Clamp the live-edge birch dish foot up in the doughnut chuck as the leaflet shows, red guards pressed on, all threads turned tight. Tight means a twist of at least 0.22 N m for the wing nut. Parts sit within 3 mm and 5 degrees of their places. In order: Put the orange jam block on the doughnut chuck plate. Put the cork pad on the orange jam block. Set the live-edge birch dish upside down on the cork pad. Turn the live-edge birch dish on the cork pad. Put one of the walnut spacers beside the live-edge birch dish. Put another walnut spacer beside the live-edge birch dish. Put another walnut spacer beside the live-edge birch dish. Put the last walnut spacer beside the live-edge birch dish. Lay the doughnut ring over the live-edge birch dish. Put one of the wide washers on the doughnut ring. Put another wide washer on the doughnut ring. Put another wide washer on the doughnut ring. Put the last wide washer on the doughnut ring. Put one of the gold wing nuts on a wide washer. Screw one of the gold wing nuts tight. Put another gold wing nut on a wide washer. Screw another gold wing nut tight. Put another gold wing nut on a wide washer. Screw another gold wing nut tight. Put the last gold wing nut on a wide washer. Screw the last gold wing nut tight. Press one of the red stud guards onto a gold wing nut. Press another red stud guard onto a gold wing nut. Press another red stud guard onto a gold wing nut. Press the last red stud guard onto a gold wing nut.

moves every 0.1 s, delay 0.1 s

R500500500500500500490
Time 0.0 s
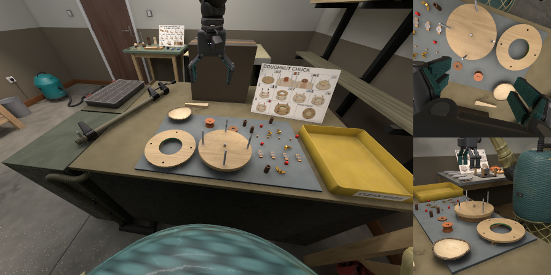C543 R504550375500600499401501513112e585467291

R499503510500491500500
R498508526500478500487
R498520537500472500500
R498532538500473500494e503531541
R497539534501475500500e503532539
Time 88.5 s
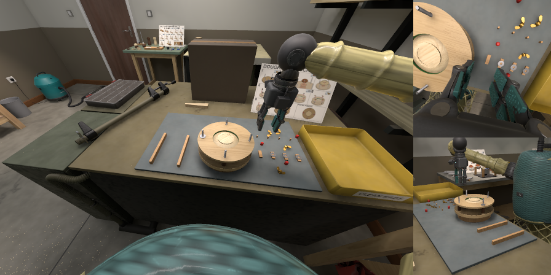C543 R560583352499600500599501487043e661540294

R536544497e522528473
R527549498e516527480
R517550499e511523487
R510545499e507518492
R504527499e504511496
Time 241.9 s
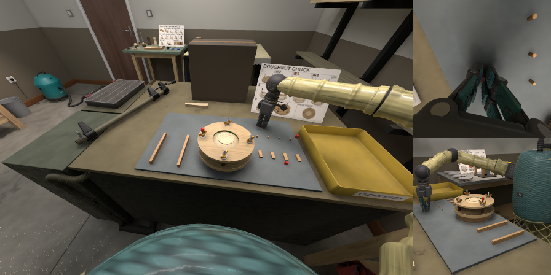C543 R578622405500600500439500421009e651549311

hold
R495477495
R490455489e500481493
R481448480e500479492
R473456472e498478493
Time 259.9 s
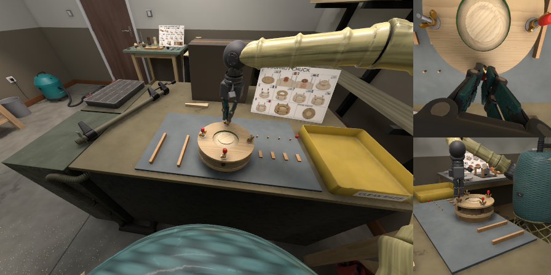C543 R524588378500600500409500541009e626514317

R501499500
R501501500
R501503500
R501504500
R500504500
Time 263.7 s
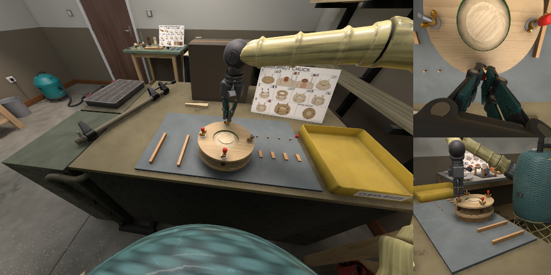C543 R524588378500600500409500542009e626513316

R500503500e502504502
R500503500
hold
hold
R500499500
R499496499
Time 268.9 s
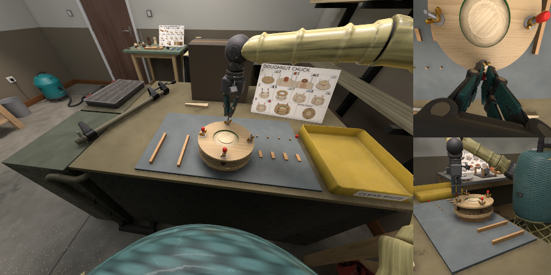C543 R525585381500600500409500541009e626514317

R501498504
R501499502
hold
hold
hold
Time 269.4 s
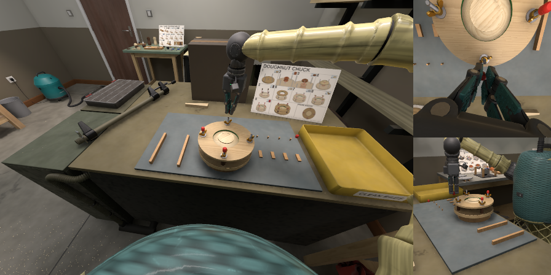C543 R526584384500600500409500542009e625514317

R495499490
R491499482
R493502485
R497505495e502503501
R500506500e502505503
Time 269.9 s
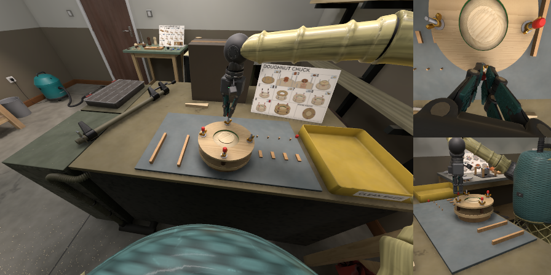C543 R524584379500600500409500542009e625512316

R500505501
R499503500
R499502500
R500503500
R500504500
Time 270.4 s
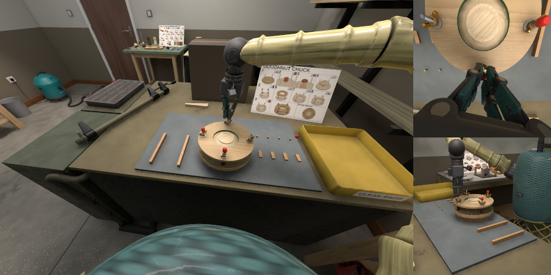C543 R524587379500600500409500542009e626514316

hold
hold
hold
R500503500
R500506500
R500508500
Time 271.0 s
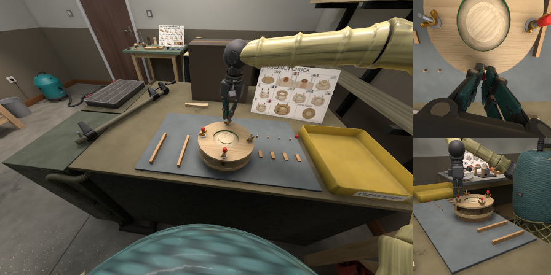C543 R524588379500600500409500542009e626514317

R499510500
hold
hold
R499503500e501504501
R499499500e501502500
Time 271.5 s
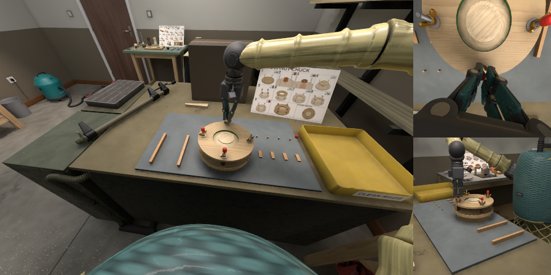C543 R524589379500600500409500542009e626514317

R499497500e501501500
Re501500500
hold
hold
R500498500500500500516
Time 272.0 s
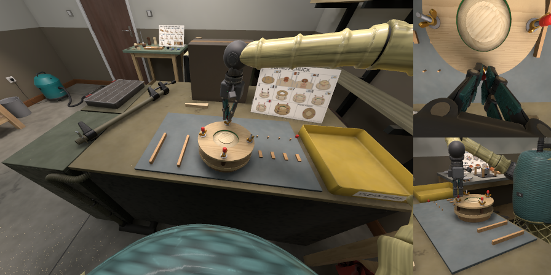C543 R524588379500600500409500542009e626515317

R500499500
hold
hold
hold
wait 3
R503479500500494500500
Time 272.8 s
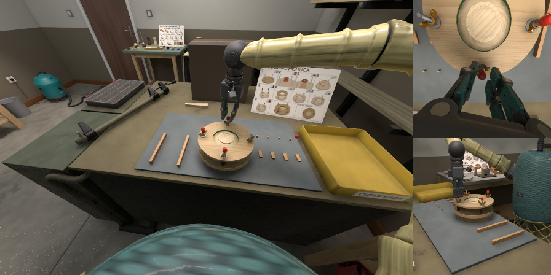C543 R524588379500600500409500542025e626515317

R510460500500488500503e506491488
R525458501501482500500e517498484
R540470502500477500504e527507481
R551483504500475500500e533515480
R554494503500476499500e534519479
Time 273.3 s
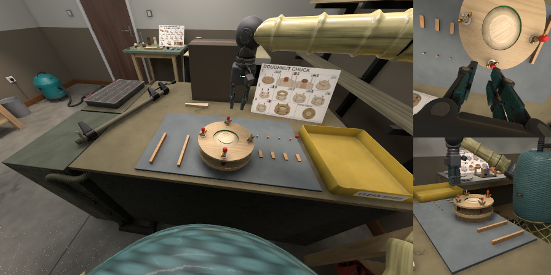C543 R534573379500600500401500517029e633514310

R555501503500478499500e533520479
R555507503500478499500e532522479
R555511503500479499503e530523479
R555514504500479499500e528523478
R553516504500479499500e526524479
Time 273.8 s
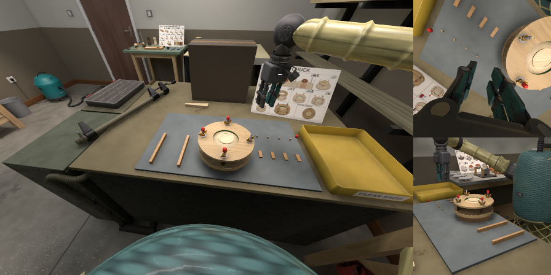C543 R564574381500600500403500474032e651526298

R552520503500480499500e524524479
R551523503500480499500e522523479
R549525502500479499500e520522480
R547528503500479499503e519524481
R545531503501479499500
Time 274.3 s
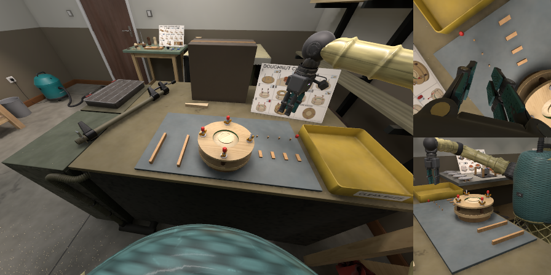C543 R592584383499600500421499439032e664538287

R542536503501478499500
R536539502500478499500
R526542501500478499500e510521490
R517539501500480499500e507520495
R508524500500488500500
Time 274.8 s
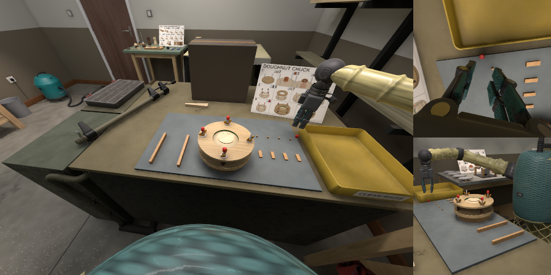C543 R613605384500600500452500412035e671550279

R501507500
hold
hold
R505513497501486499491
R509525494501474499500
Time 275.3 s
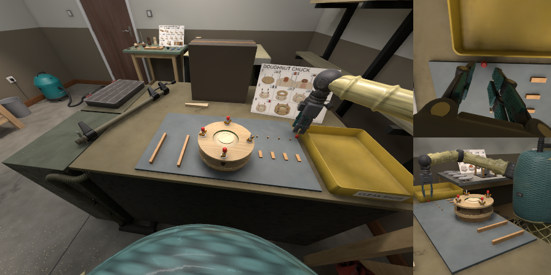C543 R615611384500600500462499408035e672553278

R507526495500481500500
R503520498500493500500
R500511500
R499503500500500500474
hold
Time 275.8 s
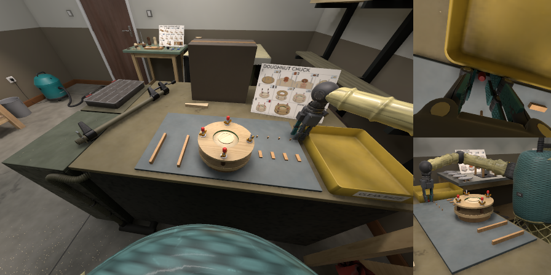C543 R618622382500600500487500401026e674557276

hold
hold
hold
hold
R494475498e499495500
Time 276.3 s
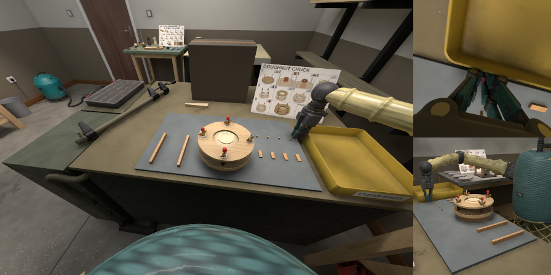C543 R618622383500600500487500401009e674557276

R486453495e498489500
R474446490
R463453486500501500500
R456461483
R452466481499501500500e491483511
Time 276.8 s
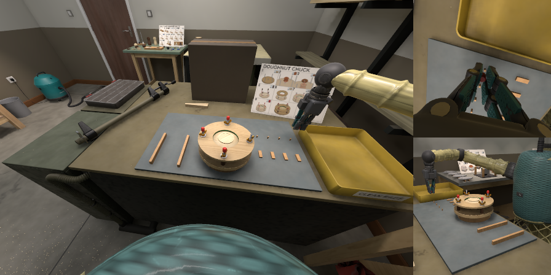C543 R608602379500600501486501401010e672550277

R448471481e489484515
R446475480499501500504e487481516
R445478480e486481517
R444480479e484481519
R443483478e482480520
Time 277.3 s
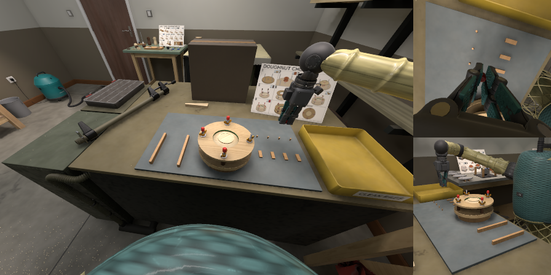C543 R581587368501600501485501401009e666540284

R443486478499501501500e480479521
R442490478e478480523
R443494479e476481524
R453501482e479487521
R465507486500501501500e484493517
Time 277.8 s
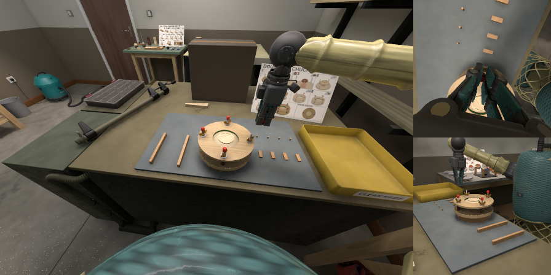C543 R551580357501600500484501401009e654529296

R475509490
R482507493
R489504496
R494502498
R497501499
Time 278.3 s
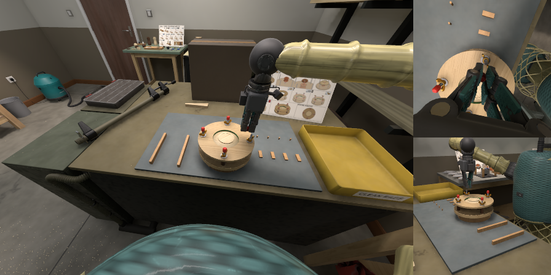C543 R538583352501600501483501401009e648526302

hold
hold
hold
R512502497
R521505495
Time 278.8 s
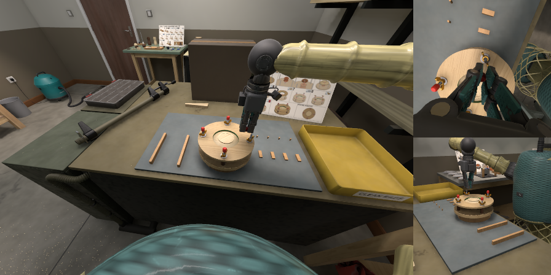C543 R538584351500600500483500401009e648526303

R517506496
R505507499e504507499
R498506501
R499504500
R501502500
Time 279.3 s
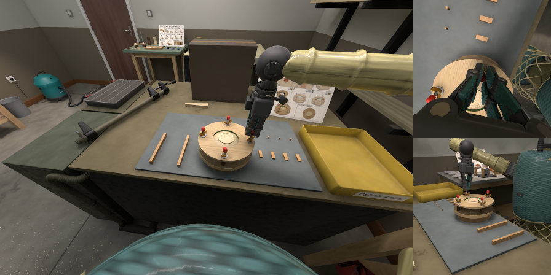C543 R544587350500600500483500401009e653529299

R500502500
R499503500
R499504500
hold
hold
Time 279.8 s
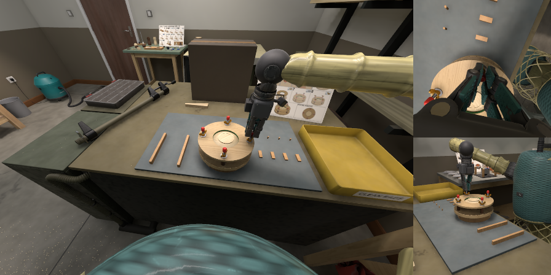C543 R544589350500600500483500401009e653530299

hold
R500503499
R500506500
R499508500
R499510500
R499510500
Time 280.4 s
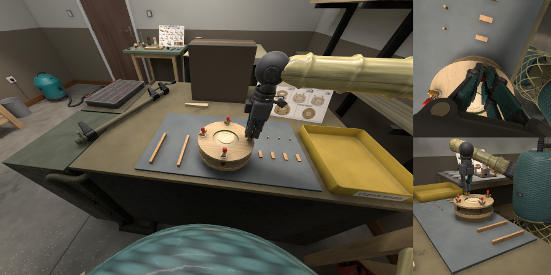C543 R544590350500600501483501402009e653530300

hold
hold
R499504500
R499499500
R499497500e500502501
hold
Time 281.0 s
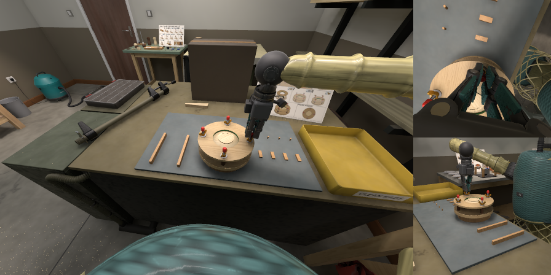C543 R544590350500600500483500401009e652529299

hold
R499498500500500500517
R499499500
hold
hold
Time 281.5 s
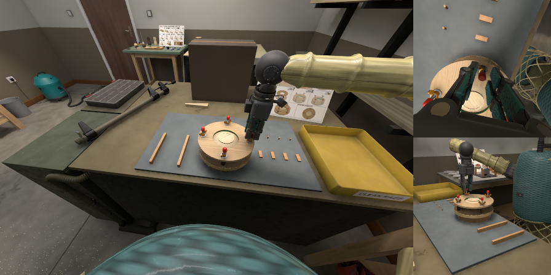C543 R544590350500600500483500401026e653530300

hold
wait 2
R501479498500500500505
R504457496500500500517e501484488
R509447490e505484482
R517451484500500500515e510488476
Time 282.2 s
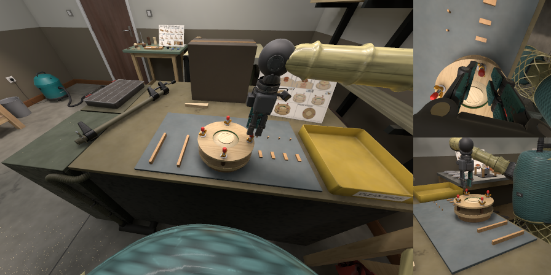C543 R545580349500600500483500401040e653527297

R525456479e515492470
R530462474499500500505e519498466
R533474470e522505463
R533486470e522510464
R521494481e514508478
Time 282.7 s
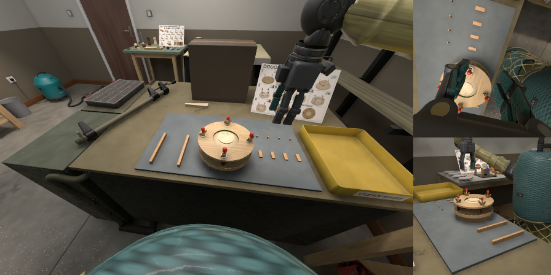C543 R558559338499600500483500401059e662524280

R507498493
hold
hold
hold
hold
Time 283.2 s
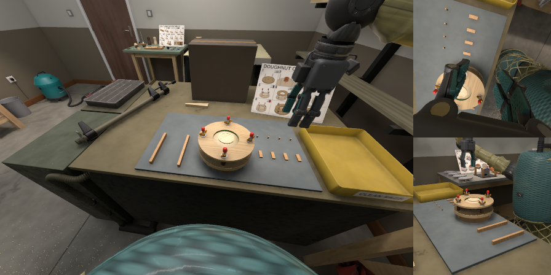C543 R564557333500600500483500401059e665526274

R499501500
hold
hold
R500500500
hold
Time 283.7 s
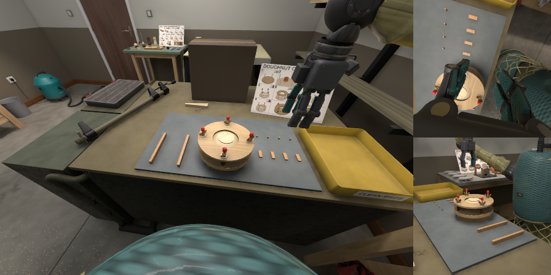C543 R564557333500600500483500401059e665526274

hold
hold
hold
hold
hold
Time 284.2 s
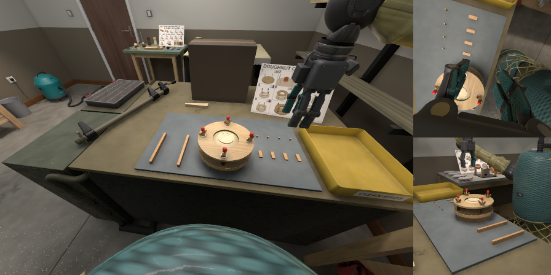C543 R564557333500600500483500401059e665526274

done
